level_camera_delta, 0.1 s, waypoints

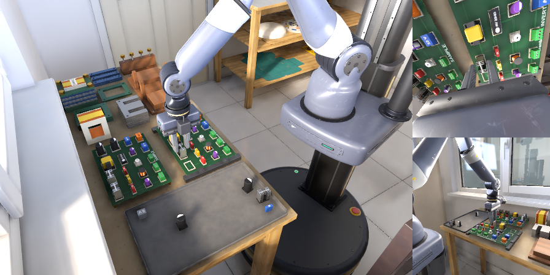R -86 597 645, -1 100 -1, 88 1 48, 26. Base. Camera 655, -1 66 75, 100 2 0

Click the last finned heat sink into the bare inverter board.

R533475477501476500503 B500501500
